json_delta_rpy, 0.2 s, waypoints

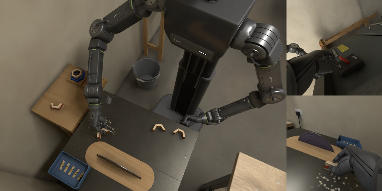R 547 -181 955, -2 49 -87, 99 10 3, 0, tips 13 32 104, 14 48 105, 5 38 53, -8 35 48, -18 35 43. L 272 121 820, 96 -14 -26, 14 99 0, 0, tips 28 -65 79, 24 -92 102, 4 -33 53, -8 -31 49, -19 -31 46. Base. Camera 691 181 1878, -39 -30 -87, -58 81 -2

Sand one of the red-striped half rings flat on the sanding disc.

{"right": {"position": {"x": 6.7, "y": 32.2, "z": 2.3}, "rotation": {"roll": 0.6, "pitch": -0.7, "yaw": -15.5}, "grip": 0.01, "thumb": {"thumb_x": 0.9, "thumb_y": 11.7, "thumb_z": -4.8}, "index": {"index_x": 1.8, "index_y": -11.7, "index_z": -4.9}, "middle": {"middle_x": 0.0, "middle_y": 0.0, "middle_z": -0.1}, "ring": {"ring_x": -0.1, "ring_y": -0.7, "ring_z": 0.7}, "little": {"little_x": 0.2, "little_y": 0.0, "little_z": -0.1}}, "left": {"position": {"x": -0.4, "y": -0.1, "z": 0.1}, "thumb": {"thumb_x": -0.3, "thumb_y": -0.6, "thumb_z": -0.3}, "index": {"index_x": 0.1, "index_y": 0.1, "index_z": 0.0}, "middle": {"middle_x": 0.0, "middle_y": 0.1, "middle_z": 0.0}, "ring": {"ring_x": 0.2, "ring_y": -0.7, "ring_z": 0.0}, "little": {"little_x": 1.0, "little_y": 0.7, "little_z": 0.2}}, "base": {"forward": -0.1, "left": 0.0, "turn_left": 0.0}}
